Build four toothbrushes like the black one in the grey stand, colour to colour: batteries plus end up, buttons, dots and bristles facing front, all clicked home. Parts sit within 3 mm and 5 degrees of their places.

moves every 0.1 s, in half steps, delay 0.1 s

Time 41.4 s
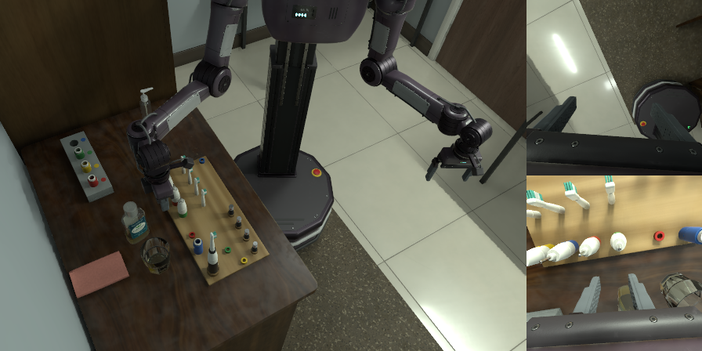C553 R450790435500600500547501412041e480733510 L667789469500600500400500496110e609740538

R582498418
R578498423
R564502437
R547506452
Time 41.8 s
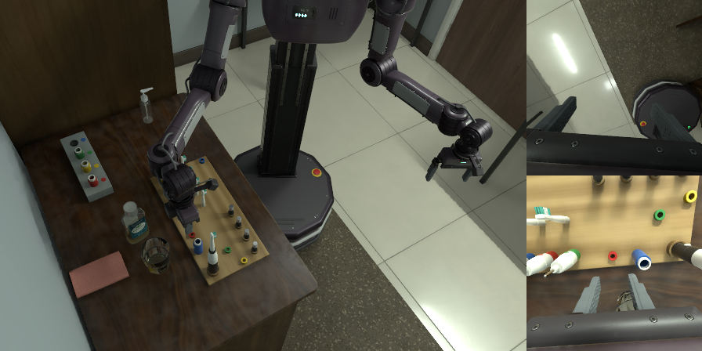C553 R468790417500600500550500414041e479728500 L667789468500600500400500496110e609740538

R528510472
R515512489
R506508496
hold
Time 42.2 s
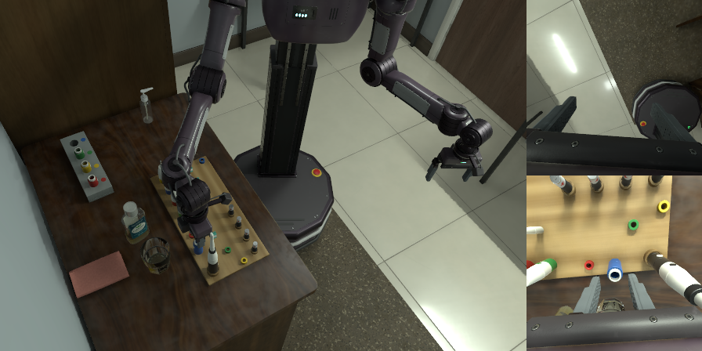C553 R475793410500600500550500413041e478724495 L667789468500600500400500496110e609740538

R501498503500500500500
hold
R501500503
R499512504
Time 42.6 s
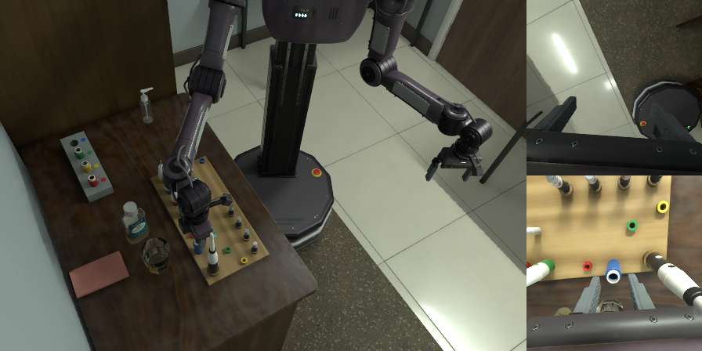C553 R476793410500600500550500413041e478724494 L667789468500600500400500496110e609740538

R498526506
R500536504 L499498502
R499538502
R499528504
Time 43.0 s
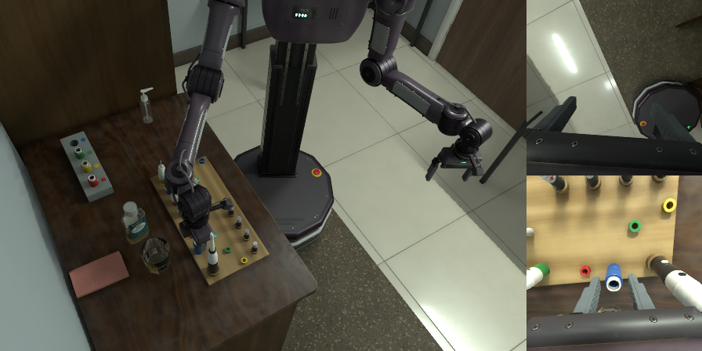C553 R476800410500600500550500413041e477723494 L667789468500600500400500496110e609740538

R499514504500500500473
R501506503
hold
hold
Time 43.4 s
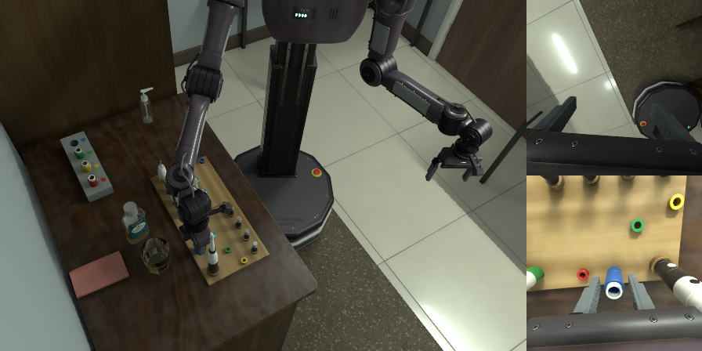C553 R476803410500600500550500413035e477722493 L667789468500600500400500496110e609740538

hold
hold
R499496502
R499484502
R501466503501504498500
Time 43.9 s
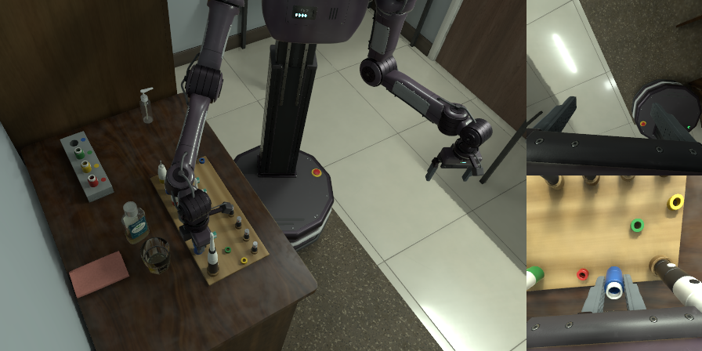C553 R476803410500600500550500413026e477722493 L667789468500600500400500496110e609740538

R502442505501514496500
R496422511502526494500
R477424530503536493500e538520519
R459436548503542493500
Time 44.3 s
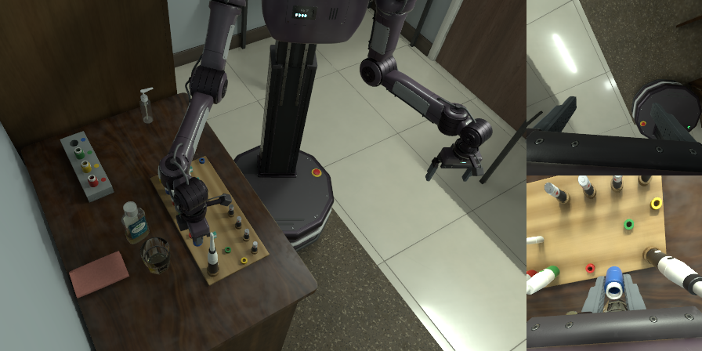C553 R475790411503600500537499407026e479724495 L667789468500600500400500496110e609740538

R440456569504550491500
R428472579503558488500
R425488580503562488500
R429496577502562490500
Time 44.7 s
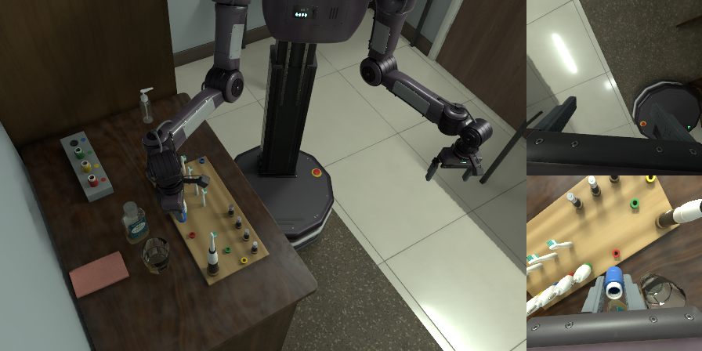C553 R461781426511599499498499400026e490730502 L667789469500600500400500496110e609740539

R432500574499562491500
R433502570498562493500
R436504565498562495500
R436504563498562495500
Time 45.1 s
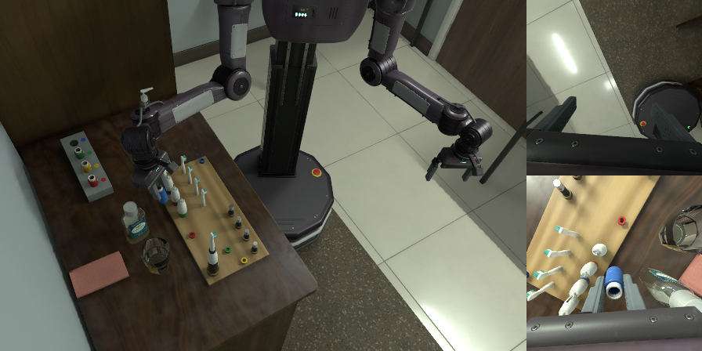C553 R446781441516598492453500412026e495733508 L667789468500600500400500496110e609740538

R438504564497562497500
R438504564498562499500
R436502563500562500500
R436502563500562500500
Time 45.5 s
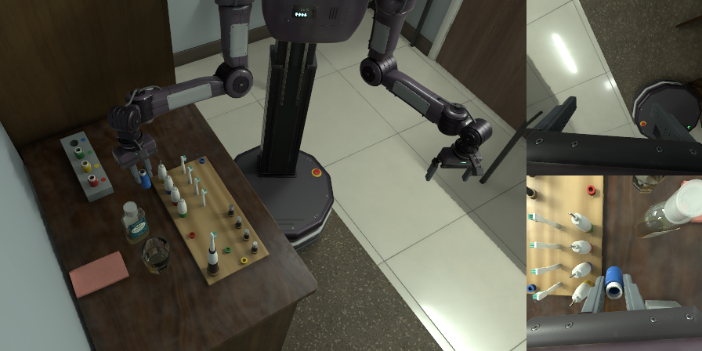C553 R432783455512598483417500444026e497735513 L667789468500600500400500496110e609740538

R436504563502562501500
R436504565504562501500
R434504564504562501500
R433504566504562501500
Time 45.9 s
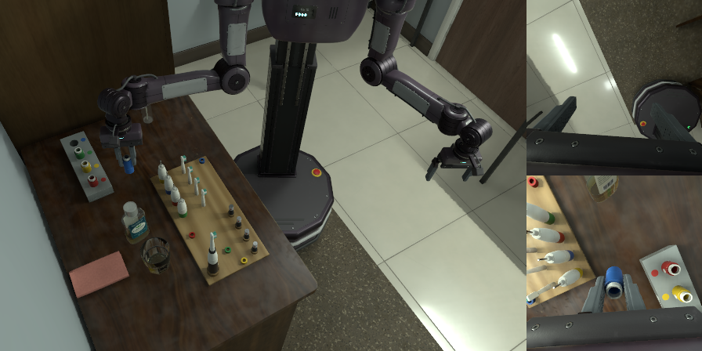C553 R418784468503598481401501488026e495737519 L667789468500600500400500496110e609740538

R432504568506562500500
R430504567509562499500
R426504567510560497500
R420504567510560496500
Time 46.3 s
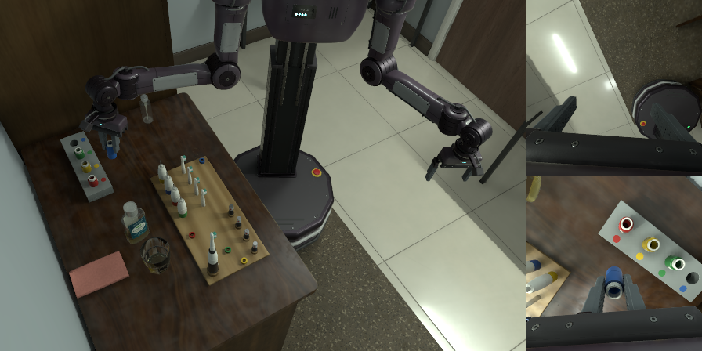C553 R402785482495599487406500535026e488738525 L667789469500600500400500496110e609740538

R411504566509562495500
R406506564509560495500
R404508552509554493500
R407512540507548494500
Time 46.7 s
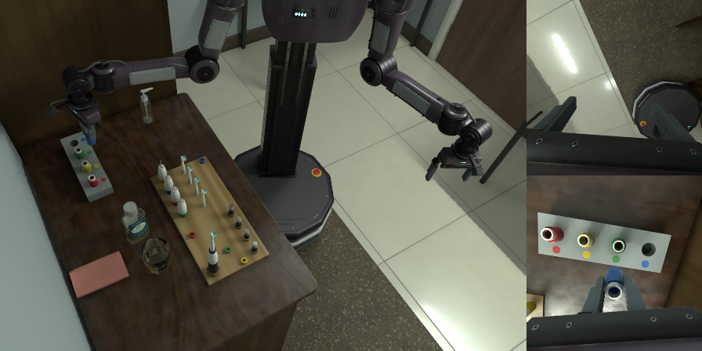C553 R382787496496600496432501573026e472736528 L667789468500600500400500496110e609740538

R425522531504536495500
R449530521503526497500
R474528511503516499500
R493520506500508500500
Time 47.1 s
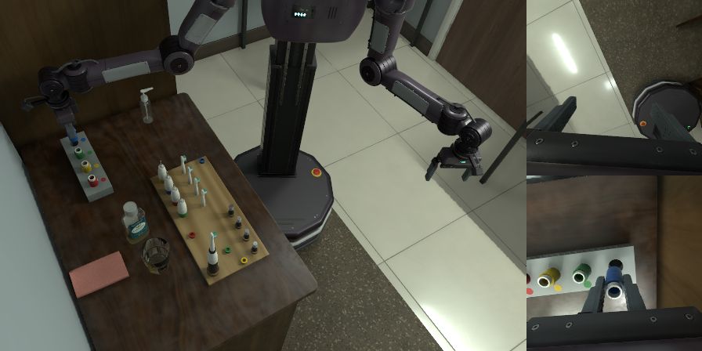C553 R367792502500600500453500588026e454728527 L666789468500600500400500496110e609739538

R501510503
hold
hold
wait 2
R500504500
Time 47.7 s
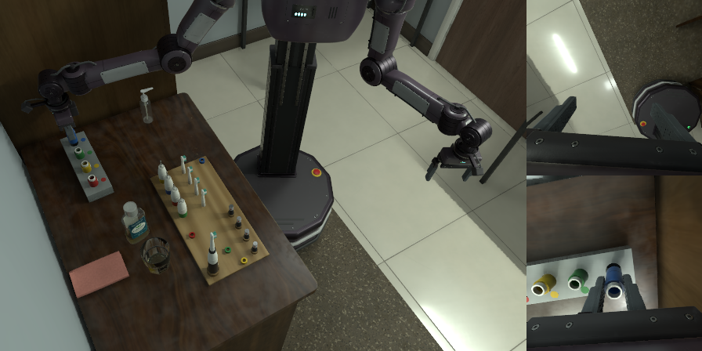C553 R367795502500600500455500589026e453727527 L667789468500600500400500496110e610739538

R501508498
R501508498
R502506501
R502504501
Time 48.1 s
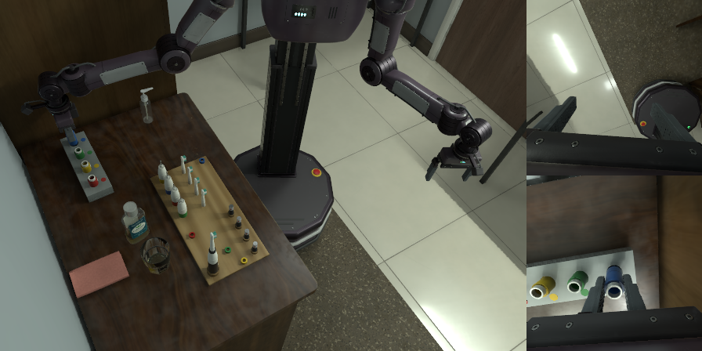C553 R366796501500600500455500589026e452726526 L667789468500600500400500496110e610739538

R504504501
R503504503
R501504503
hold
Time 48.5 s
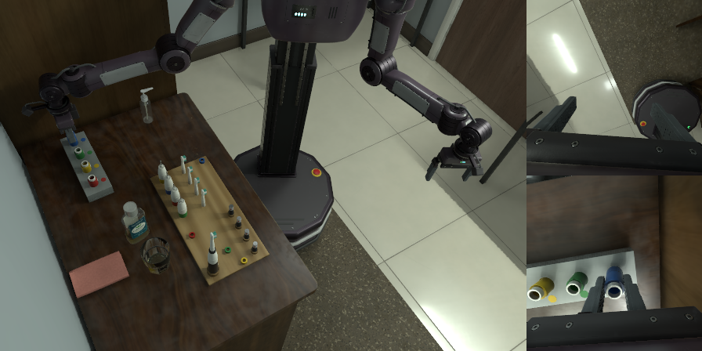C553 R366798502500600500455500589026e452726526 L667789468500600500400500496110e610739538

R502498501
hold
hold
R501506503
R501514503
